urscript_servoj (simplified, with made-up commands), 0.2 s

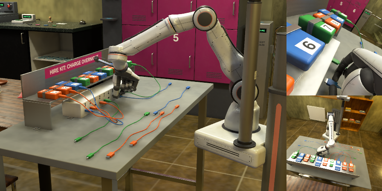R joints -39 24 95 -66 83 104, 610 253 842, 17 5 -98, 40 -92 2, 2, tips 26 49 155, 27 82 157, 9 65 87, -14 62 78, -32 60 71. Torso joints 360. Base. Camera -864 1466 1401, 70 -66 -28, -68 -73 0
servoj([-0.6828, 0.4216, 1.6530, -1.1548, 1.4408, 1.8122])
rq_move(250)
set_thumb([0.026, 0.049, 0.155])
set_index([0.027, 0.082, 0.157])
set_middle([0.009, 0.065, 0.087])
set_ring([-0.014, 0.062, 0.078])
set_little([-0.032, 0.060, 0.071])
set_torso([0.360])
set_base([0.000, 0.000, 0.0000])

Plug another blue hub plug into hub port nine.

servoj([-0.6845, 0.4293, 1.6447, -1.1607, 1.4380, 1.8256])
rq_move(255)
set_thumb([0.027, 0.061, 0.149])
set_index([0.029, 0.069, 0.150])
set_middle([0.009, 0.065, 0.088])
set_ring([-0.015, 0.062, 0.078])
set_little([-0.031, 0.060, 0.071])
set_base([0.000, 0.000, -0.0001])
